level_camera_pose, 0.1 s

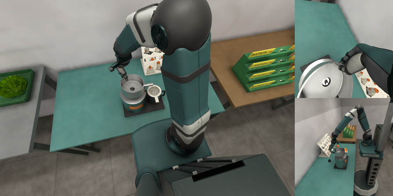R -130 606 442, 23 93 -29, -56 37 74, 0, tips 13 38 123, 21 50 124, 4 52 124. Base. Head -14 63. Camera 848, 0 89 46, 100 0 0
R468652361523593471444537574000t500500500i500500500m500500500 B500500500 E500500

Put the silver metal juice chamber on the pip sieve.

R468654361524593471444537574000t502514495i500490496m501494498
